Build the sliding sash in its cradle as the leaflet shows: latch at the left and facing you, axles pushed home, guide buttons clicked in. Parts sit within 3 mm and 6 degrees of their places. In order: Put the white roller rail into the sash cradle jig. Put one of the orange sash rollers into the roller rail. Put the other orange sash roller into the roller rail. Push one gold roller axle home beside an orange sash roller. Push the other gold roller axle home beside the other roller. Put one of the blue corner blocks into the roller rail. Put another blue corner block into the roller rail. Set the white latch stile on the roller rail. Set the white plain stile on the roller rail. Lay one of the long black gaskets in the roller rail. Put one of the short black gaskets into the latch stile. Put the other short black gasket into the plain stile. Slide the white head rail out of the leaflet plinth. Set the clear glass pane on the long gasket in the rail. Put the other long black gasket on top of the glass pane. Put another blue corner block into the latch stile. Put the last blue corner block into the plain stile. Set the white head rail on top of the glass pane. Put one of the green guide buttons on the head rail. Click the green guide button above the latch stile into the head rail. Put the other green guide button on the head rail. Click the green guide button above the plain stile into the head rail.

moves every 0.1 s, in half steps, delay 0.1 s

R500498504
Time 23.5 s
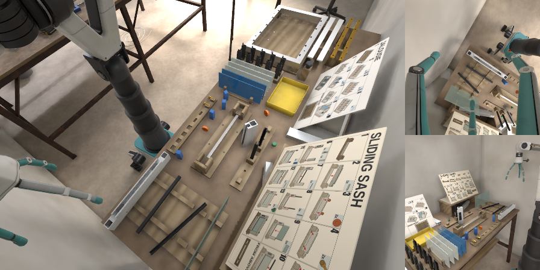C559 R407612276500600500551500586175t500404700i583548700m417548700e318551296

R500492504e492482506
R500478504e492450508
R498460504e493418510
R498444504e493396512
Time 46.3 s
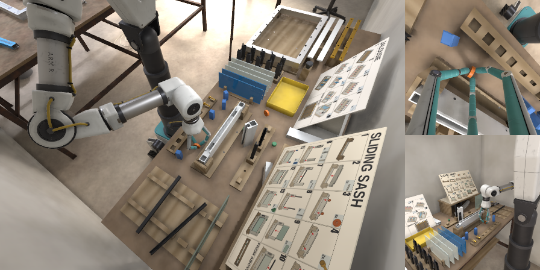C559 R480691352501600501540499591016t500486699i512507700m487507700e395602324

Rt500503499i496498498m504498498
Rt500506497i491495496m509495496
Rt500508497i490493496m510494496
Ri493494497m507494497
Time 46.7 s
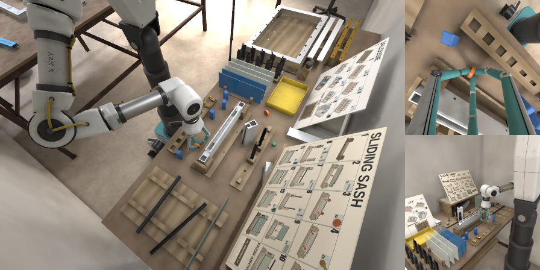C559 R480691352501600501540499591007t500488699i506505698m494506698e395602324

Rt500508498i497494499m503495499
Rm501495499
Rm501494499
Ri497493498
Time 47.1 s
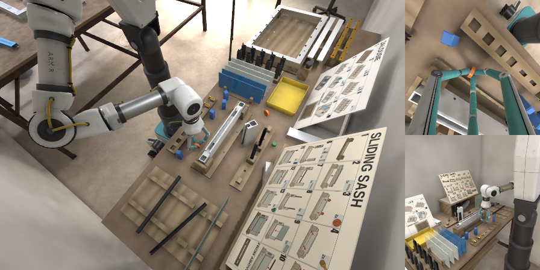C559 R480691352501600501540499591006t500488699i506505698m494505698e395602324

Ri494495497m505495497
hold
R498484502
R498460502
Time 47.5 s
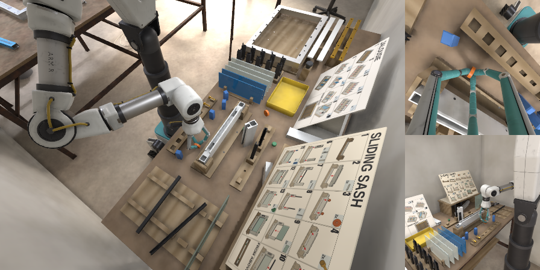C559 R480691352501600501540499591006t500487699i505505698m494505698e395602324

R502430504498496500500
R508404508500492500500
R523392519500478500500
R544396532500460502500i496494497m505496498
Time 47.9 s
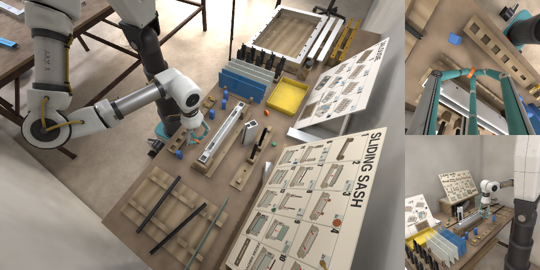C559 R481677353501600500536499593006t500487699i505505698m494505697e396598320

R563416545500442502500
R575440554500430502500
R581460558500424500500
R581474560500422500500
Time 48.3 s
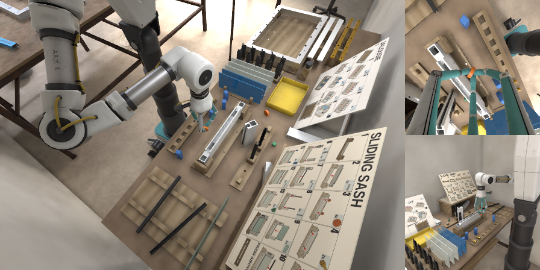C559 R491666360500600501505499600006t500488699i506505698m494505697e407598319

R581478558500422500500
R581480558500422500500
R583480559502424500500
R583482559502424500500
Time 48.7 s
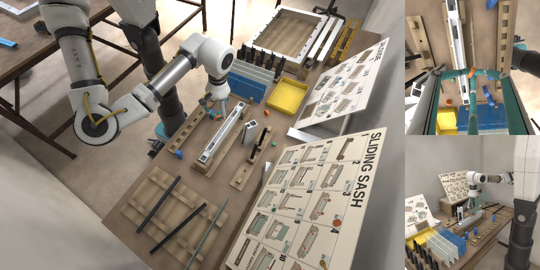C559 R507662371499600501454499589006t500488699i506505698m494505697e430600323

R579488558502426498500
R575502554500428498500
R558518543500442498500
R536530526500464498500
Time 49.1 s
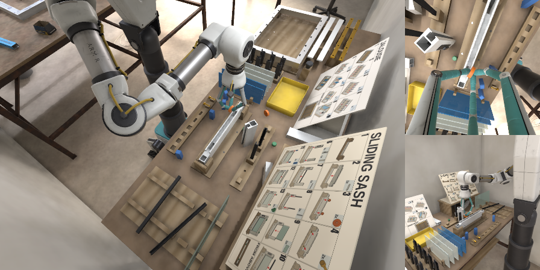C559 R519662379499600501424498565006t500488699i506505698m494505697e443598327

R515536513
R502532504
R498524502
hold
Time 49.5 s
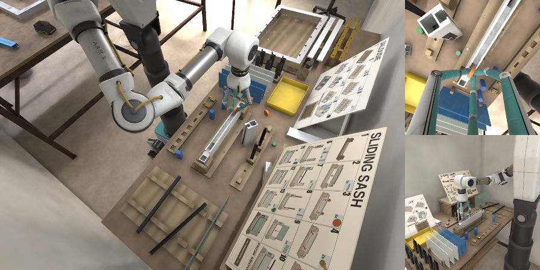C559 R522667381499600501417499556006t500488699i506505698m494505697e447599329

hold
hold
hold
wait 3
R498502504494500492500
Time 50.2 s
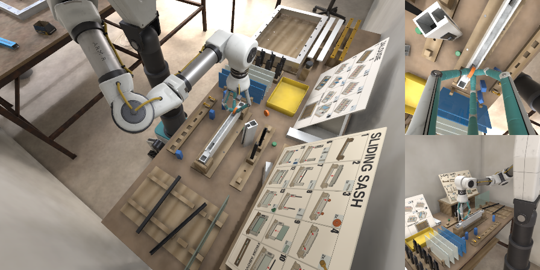C559 R522669381500600501417499556006t500488699i506505698m494505697e447600329

R494504506487500485500
R494506506489500485500
R496504504
R498504502498500496500
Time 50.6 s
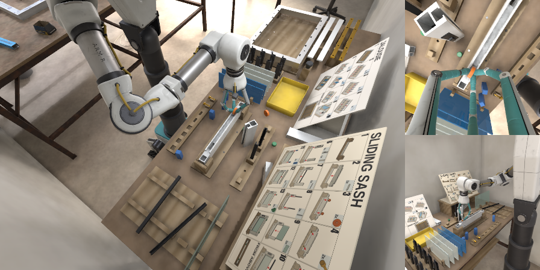C559 R522670381507600496418508556006t500488699i506505698m494505697e445601329

R500506502
hold
hold
hold
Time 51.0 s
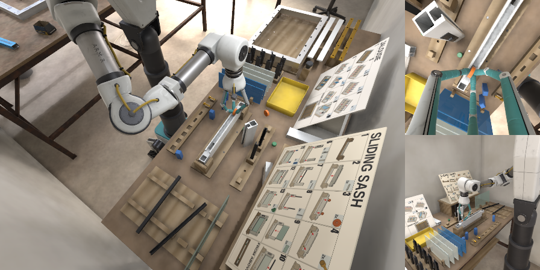C559 R522671381508600496418509556006t500488699i506505698m494505697e444602329

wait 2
Rt500504499i497497499m502498499
Rt500501500i500500501m500500501
Rt500499500i501500500m499500500
Rt500498500i502501500m498501500
Rt500498499i502501499
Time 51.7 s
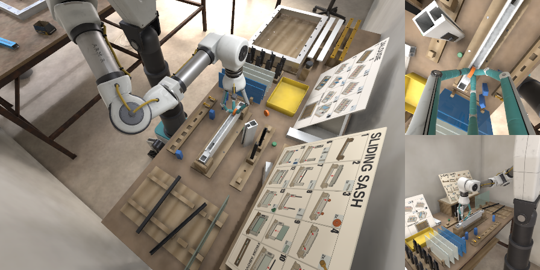C559 R522671381508600496418509556008t500486699i506506698m494506698e444602329

Rt500498500i503501500m497501500
Ri503501500m497501500
Ri505501501m496501501
Ri505501501m496501501
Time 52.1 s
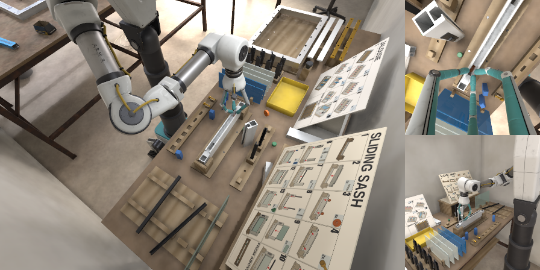C559 R522671381508600496418509556014t500484699i509507698m490507698e444602329

hold
Ri503501501m497501501
Rm497501501
Ri502502501m497501501
hold
Ri502502501m497501501
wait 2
R502476504t500497500i505503502m495503501
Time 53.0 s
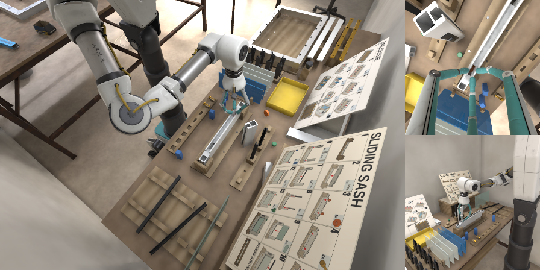C559 R522670381508600496418509556019t500484699i513508699m487508699e444601329

R508458506498494502500i506503502m494503501
R537456514496474504500i504501500m497502500
R565474522494452506500i500499499m500500499
R588500529492438508500m502499500
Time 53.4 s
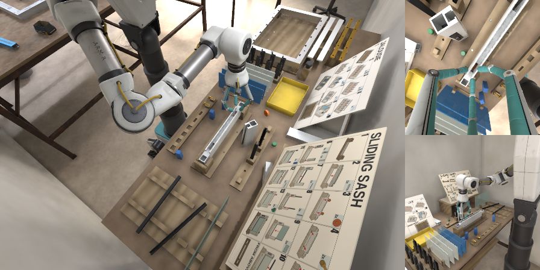C559 R525665382507600495413508549029t500481699i519511700m482511700e447599329

R598514533491432511500
R598524535488428509500
R598526535486428507500
R596528533486428505500
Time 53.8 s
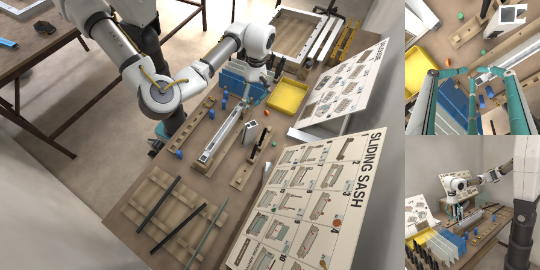C559 R542668387503600491401504510026t500481699i518510699m483510700e464594337

R594530533486430503500
R584544529488436501500
R569560524490446499500
R545566516494464498500
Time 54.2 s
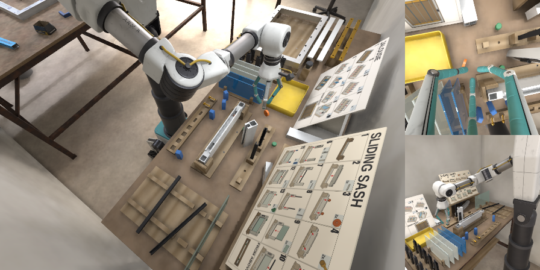C559 R559676392505599485406500466026t500481699i518510699m483510700e481589352

R523556509
R506536504500492498500
hold
hold
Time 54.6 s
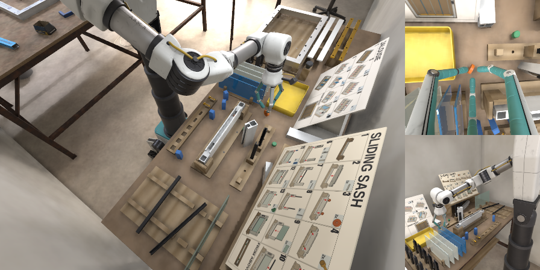C559 R562684393507599484409500458026t500481699i518510699m483510700e482591356

hold
hold
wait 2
R500512504498502500500
R498526502498504500500
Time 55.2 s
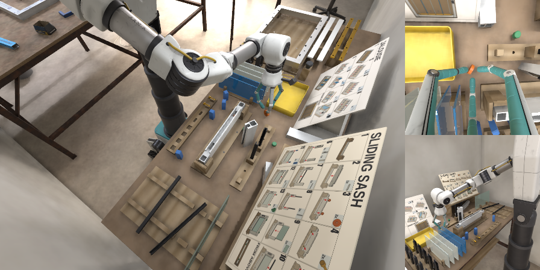C559 R562684393507599485409500458026t500481699i518510699m483510700e482592355

R498538504
R498536502
R498526502
hold
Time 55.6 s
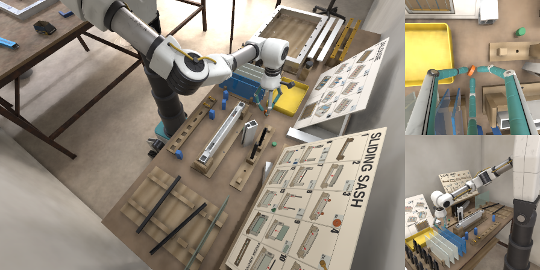C559 R562690393507598484409500460026t500481699i518510699m483510700e482594358

hold
R500498502
hold
Rt500503500i498499500m503498500
Rt500505500i493496500m505497500
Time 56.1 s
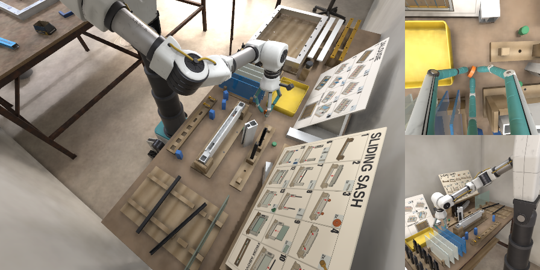C559 R562691393507598484409500460025t500481699i517510699m484509700e481595359

Ri496498500
Rt500505500i496498500m505497500
Rt500505500i496498500m504498500
Rt500503499i496498499m504498498
